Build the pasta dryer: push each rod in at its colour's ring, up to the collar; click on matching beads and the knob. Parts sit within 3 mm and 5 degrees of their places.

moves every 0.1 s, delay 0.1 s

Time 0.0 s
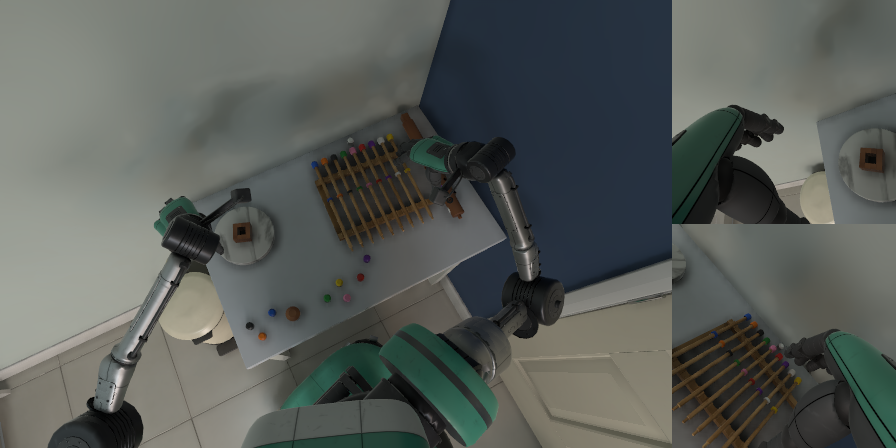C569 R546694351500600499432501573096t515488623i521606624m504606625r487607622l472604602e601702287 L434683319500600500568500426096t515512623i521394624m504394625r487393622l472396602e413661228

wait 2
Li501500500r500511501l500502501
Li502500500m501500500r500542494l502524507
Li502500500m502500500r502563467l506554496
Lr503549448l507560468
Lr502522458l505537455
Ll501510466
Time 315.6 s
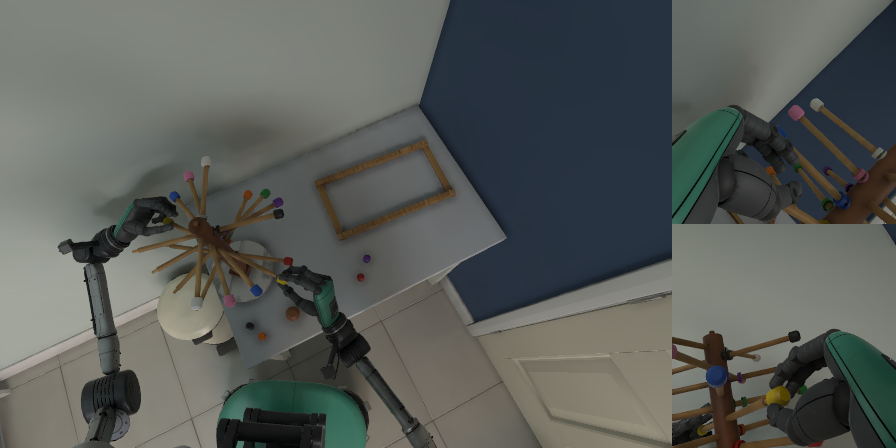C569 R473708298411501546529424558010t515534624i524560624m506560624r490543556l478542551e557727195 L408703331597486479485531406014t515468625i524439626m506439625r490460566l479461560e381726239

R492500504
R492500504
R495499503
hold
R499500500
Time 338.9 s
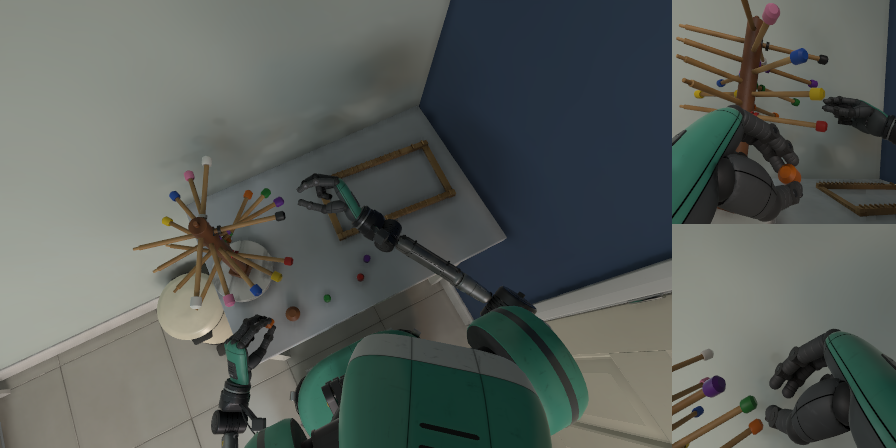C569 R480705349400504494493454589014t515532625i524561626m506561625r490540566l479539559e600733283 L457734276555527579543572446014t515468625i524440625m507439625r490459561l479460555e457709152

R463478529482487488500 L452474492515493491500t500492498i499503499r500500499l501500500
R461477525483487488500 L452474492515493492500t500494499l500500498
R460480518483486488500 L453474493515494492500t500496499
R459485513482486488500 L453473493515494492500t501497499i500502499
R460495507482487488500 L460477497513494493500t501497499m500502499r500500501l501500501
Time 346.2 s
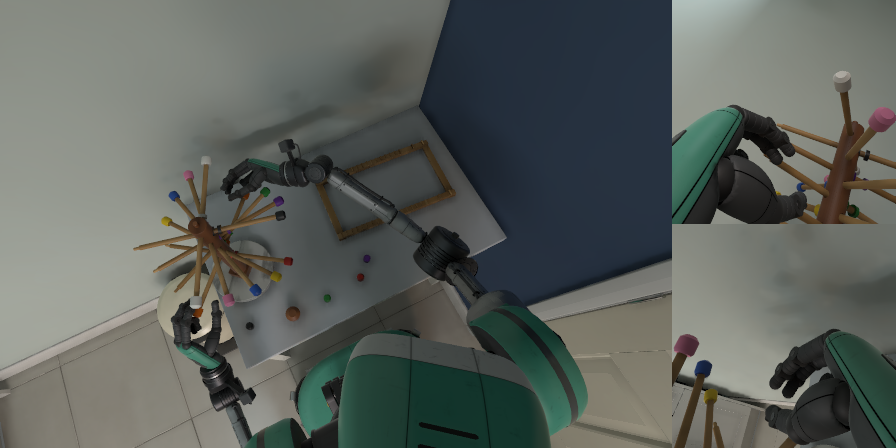C569 R439710351423521440446528580014t515532625i524561626m506561625r490538568l479539559e558709313 L430708284513479597568573507036t515479625i524428626m506428625r491462570l479461560e479730169

R502500506 L496500490r499500502
R505500516r500501499 L493499479r499499499
R507499522r499502498 L491500472r500499496
R505499516r500501499 L494500479r500499496
Rr500501499 L498499491
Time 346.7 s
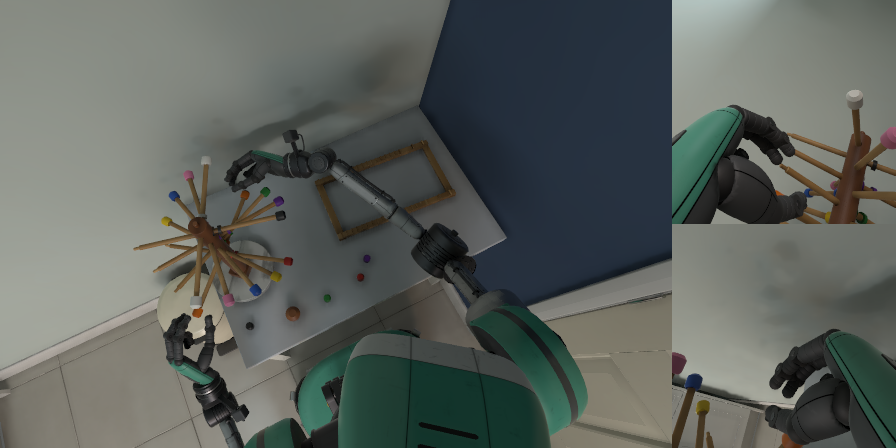C569 R440710357422520440446528579014t515532625i524561626m506561625r490539568l479539559e557707314 L427708276513479597568573507036t515479625i524428626m506428625r490462571l479461560e479726163

hold
Lr500499499
Rr500500499
L500500500r500499499
L509502503498501504500t500498500i500501500m500501500r500499499
L527506509493503512500t500490498i500505499m500504499r500499498l500500499
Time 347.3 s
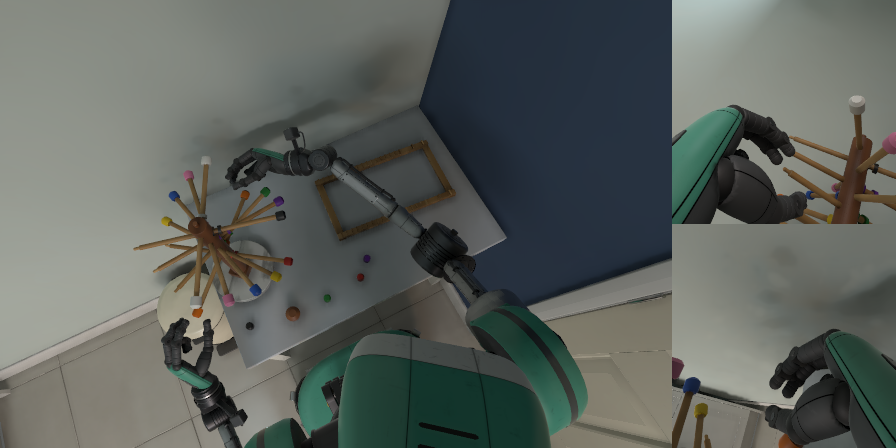C569 R441710358422520440446528580014t515532625i524561626m506561625r490540566l479539559e557706314 L427708274514479597567574507036t515478625i524428626m506428625r490460567l479461560e479725162

L542510514489505518500t500497500i500503500m500502500r500500499l500499500
L546515515487506520500t500494499i500503500m500502500
L545520516486506519500t501485496i499508498m500507498r500500498l501500498
L543524517485507517500t500502500i500501500m500501500r500500501l501500500
L542526517484507516500r500500501
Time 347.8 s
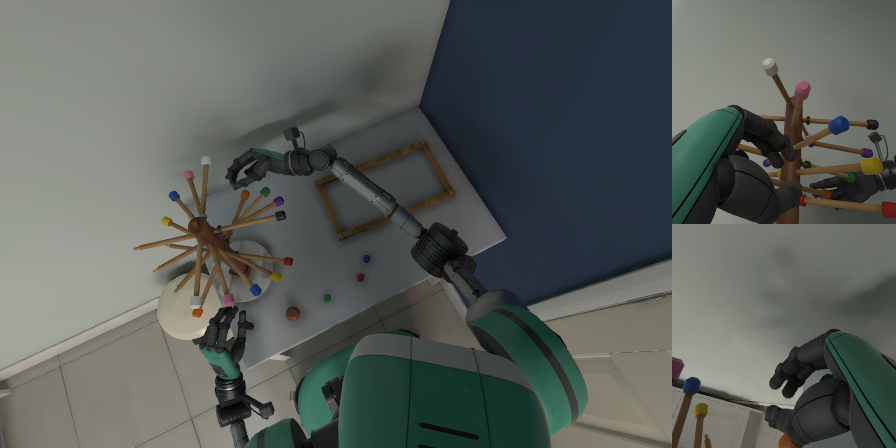C569 R441710358422520440446528580014t515532625i524561626m506561625r490540566l479539559e557706314 L449717282525505597541590484015t516465622i523436624m506434624r490460565l479461558e475721158

L540528517483508515500i501496501r500500501l500500501
L538530517482509515500i500498500
L537531517481510514500
L535530516480510514500
L533529516480511514500
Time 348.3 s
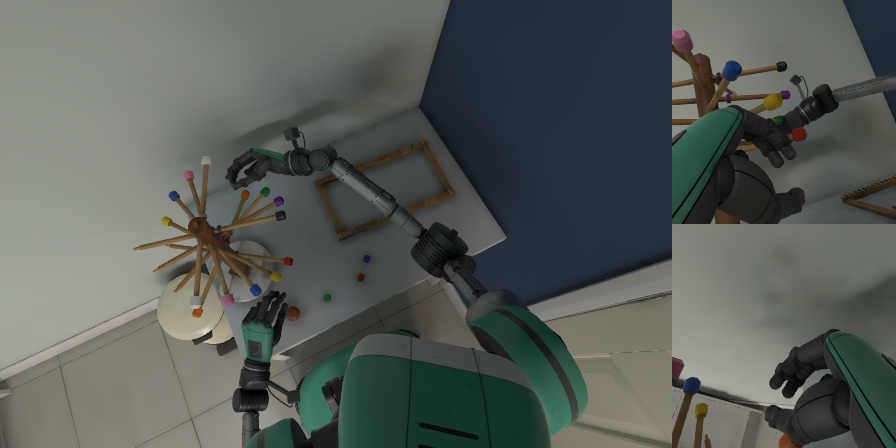C569 R441710358422520440446528580014t515532625i524561626m506561625r490540566l479539559e557706314 L470734291533542584512587452028t515475624i524432625m506432625r490460566l479461559e462718157

L531526515481511514500
L528523513481511514500
L523518511482510513500
L517514508484508512500
L512511506486507510500
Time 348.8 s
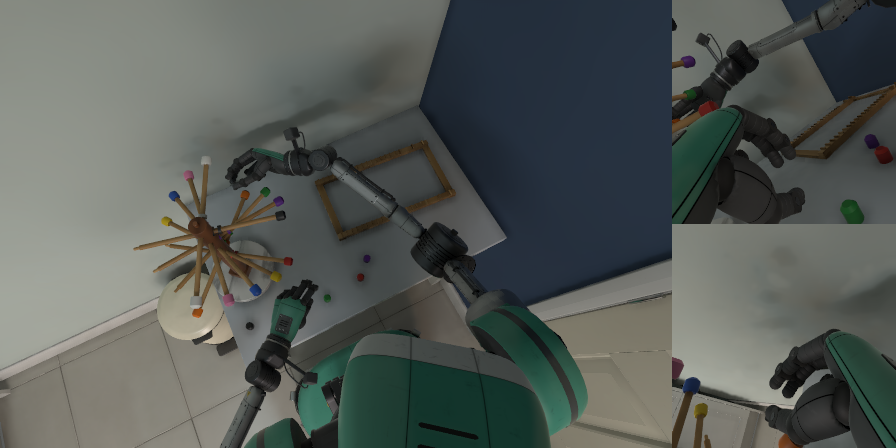C569 R441710358422520441447528580014t515532625i524561626m506561625r490540566l479539559e557706314 L485747297533574559482566427028t515475624i523432625m506432625r490460566l479461559e432712174

L511508505486507510500e467477545
L510506505485508511500e475481543
L511504504485509511500e484488540
L511501503484509512500
L512497502482510513500
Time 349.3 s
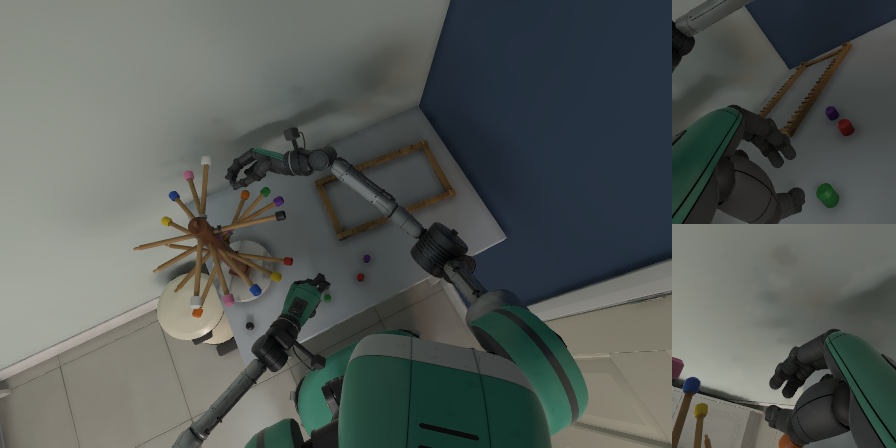C569 R441710358422520440446528580014t515532625i524561626m506561625r490540566l479539559e557706314 L491751299523591533460540418028t515475624i523432625m506432625r490460566l479461559e416702197

L511492501481510514500
L509488501481510515500
L506494499485509512500
L504505499491506508500
L501509499495502504500
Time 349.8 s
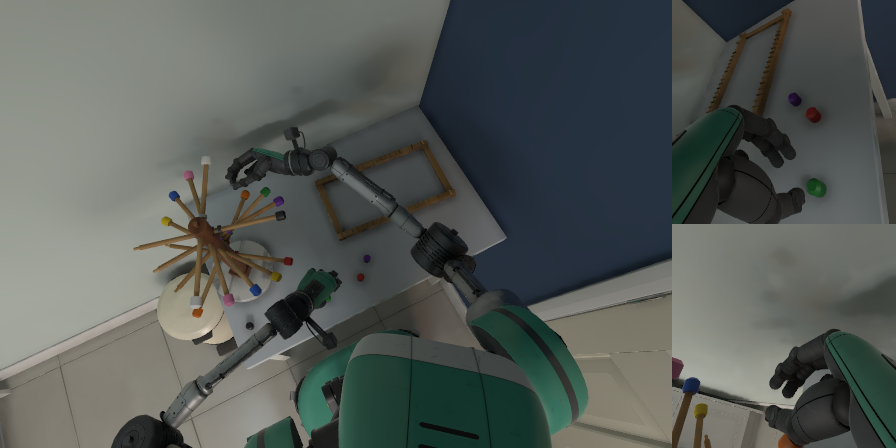C569 R441710359422520440446528580014t515532625i524561626m506561625r490540566l479539559e557706314 L495749298503600502441503420028t515475624i523432625m506432625r490460566l479461559e415700219

L501505499
L500501500
hold
hold
L500508500
L500520500
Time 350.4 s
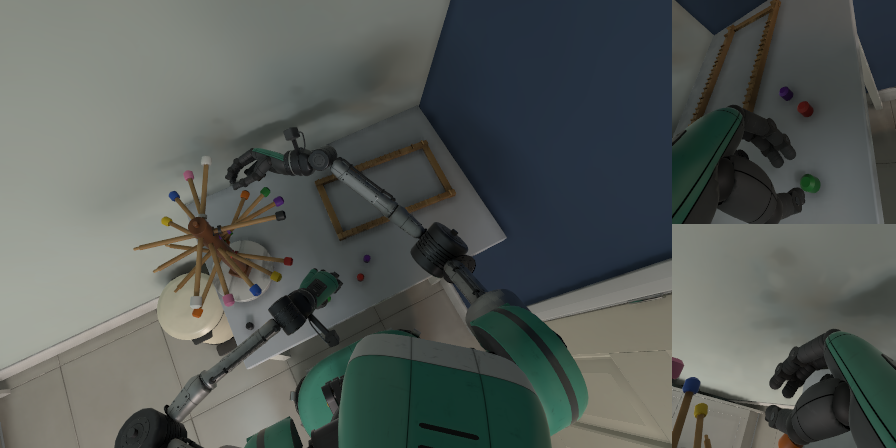C569 R441710358422520440446528580014t515532625i524561626m506561625r490540566l479539559e557706314 L495751297500600499440500420028t515475624i523432625m506432625r490460566l479461559e416701222

L500526500
L500525500501500500500
L500517500
L500507500
hold
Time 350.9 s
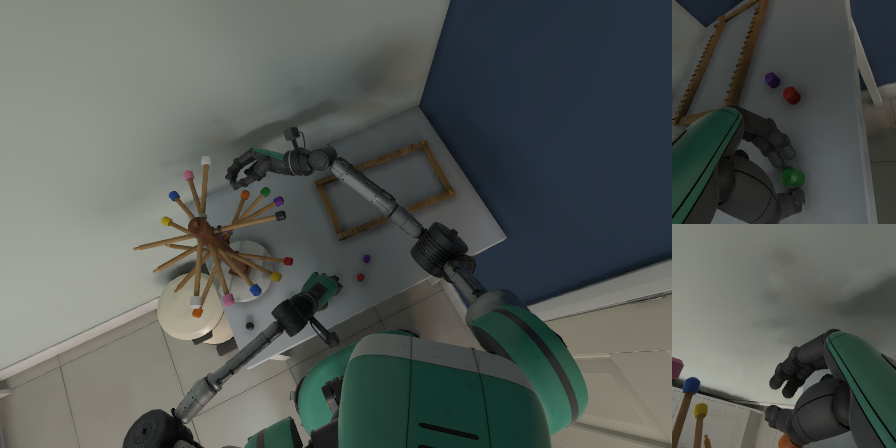C569 R441710358422520440446528580014t515532625i524561626m506561625r490540566l479539559e557706314 L495762298501600500440500420028t515475624i523432625m506432625r490460566l479461559e418705221

hold
Lt500496500i500503500m500503500
Lt500495500i500504500m500504500
Li500504500m500504500
Lt500496500i500504500m500504500
Lt500497500i500504500m500504500
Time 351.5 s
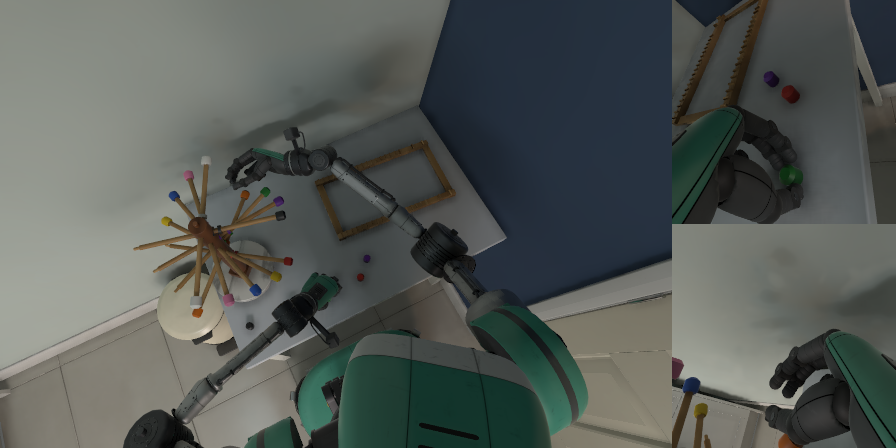C569 R441710358422520440446528580014t515532625i524561626m506561625r490540566l479539559e557706314 L495762298501600500440501420020t515470624i523436625m506436625r490460566l479461559e418705220

Lt500495499i500502499m500502499
Lt502481493i499509497m500509496r500500498l500500498
Lt504468486i498515494m500515493r500500497
Lt504468485i497516494m499516493r500500497l501500497
Lt503470486i497516494r500500497
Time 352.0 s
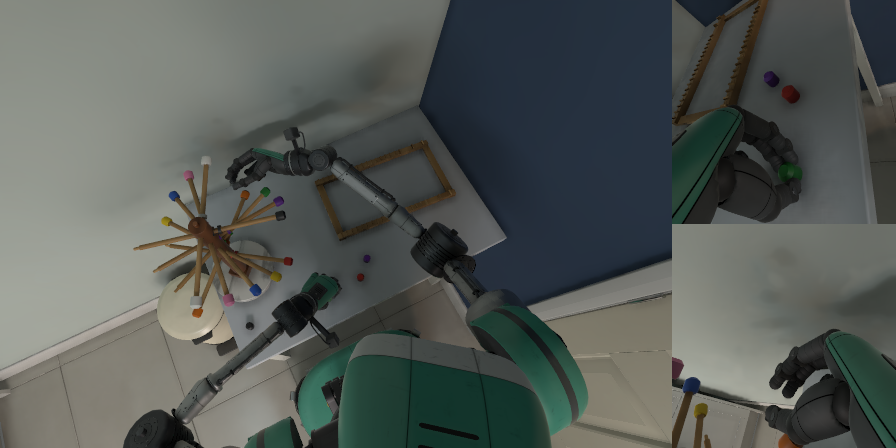C569 R441710358422520440446528580014t515532625i524561626m506561625r490540566l479539559e557706314 L495762298500600500440501420011t516464623i524439624m507439624r490460564l479461557e418705220

Lt503473487r500500497l501499498
Lt502475489i498515495m501513494r500500497l500500498
Lt502479491i498513495m501511495r500500497l500500498
Lt501482493i498510497m501510496l500500498
Lt501485494i498509497m500508496r500499497l500499498
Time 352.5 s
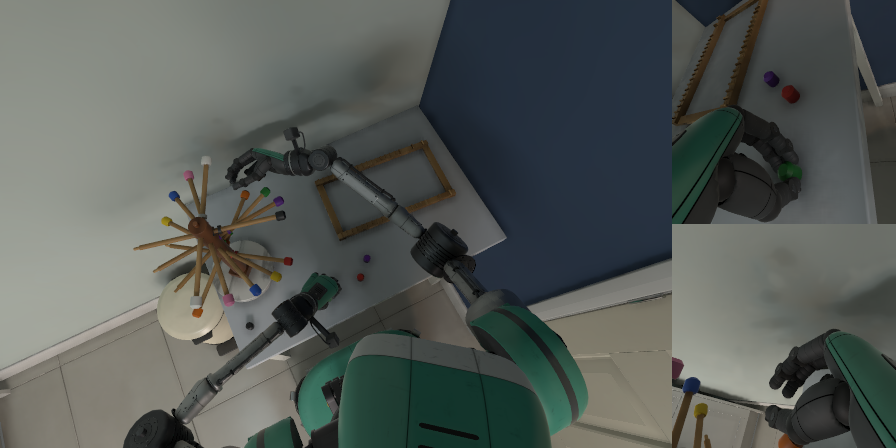C569 R441710358422520440446528580014t515532625i524561626m506561625r490540566l479539559e557706314 L495762298500600500440501420010t516464623i524439625m506439625r490460560l479460554e418705220

Lt500487496i498507498m500507497l500499498
L500498500t500490497m500506498
L500496500r500499499l500499499
L500491500i499506498l500499499
L500482500m499506497r499499499
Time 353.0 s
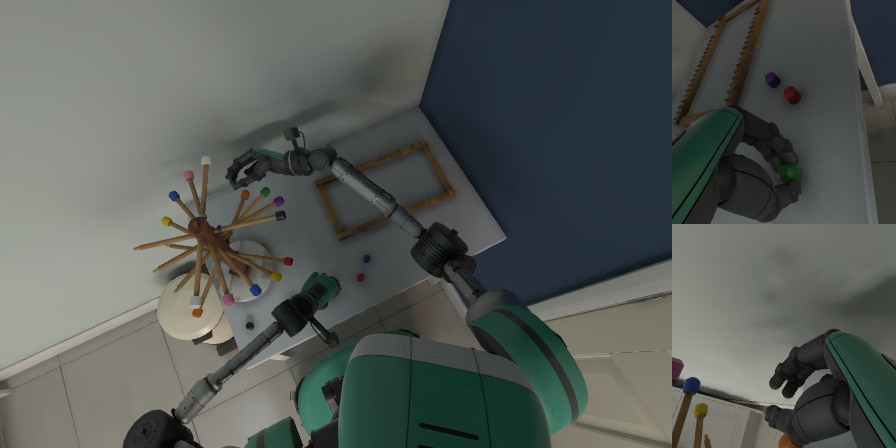C569 R441710358422520440446528580014t515532625i524561626m506561625r490540566l479539559e557706314 L495761298500600500440501420012t515466624i524440625m506439625r490459557l478459552e418705220

L500478500
L500486500t501487496r500498499
Lt501486495i498507497m500507497
Lt502485494
Lt502484494i498508497
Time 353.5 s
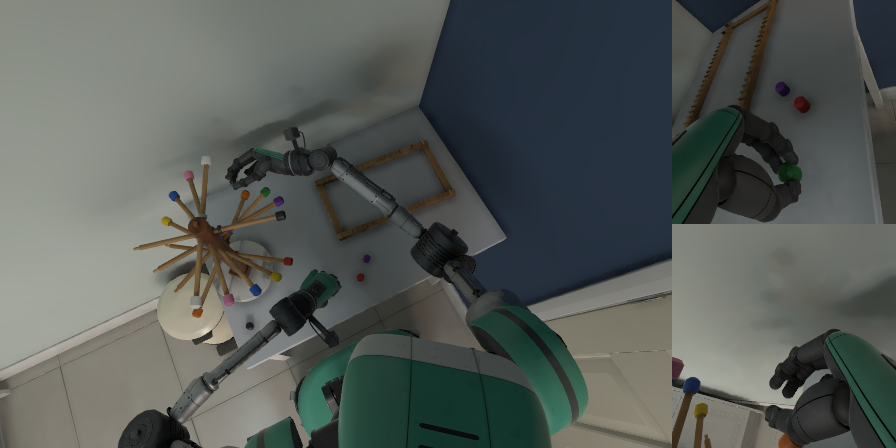C569 R441710358422520440446528580014t515532625i524561626m506561625r490540566l479539559e557706314 L495755298500600500440500420011t515465623i523440624m505440624r490457556l478458551e417703221

R504495501499500500500 L502493501500500499500t502482493i499510497m500509496
R516479505496503500500e517497508 L505473505500499496500t502478491i498512496m500511495
R528468504493504500500e531499510 L508454509500497494500
R538475492493501503500e540510504 L509446511500496494500t502479492
R536490479494498505500 L509446511500497493500t502480492i498511496
